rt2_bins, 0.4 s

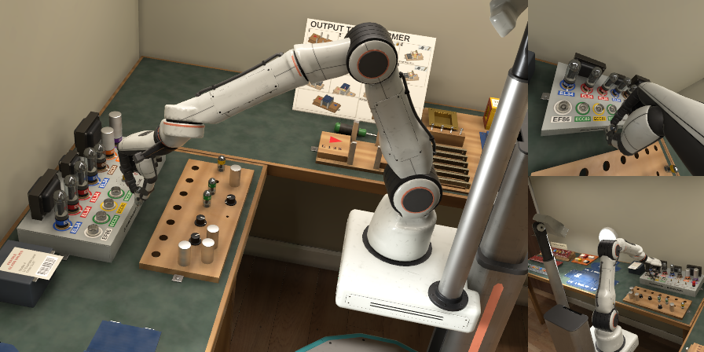R 702 57 120, 2 -2 -100, 84 -53 2, 6, tips 20 45 176, 23 81 178, 10 63 89, -15 60 80, -31 59 72. Base. Camera 232 1339 1152, 10 -81 -58, -98 -19 9

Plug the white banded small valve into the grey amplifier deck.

0 167 188 134 128 128 136 255 129 128 128 128 128 128 128 129 127 128 128 128 128 128 128 128 128 128
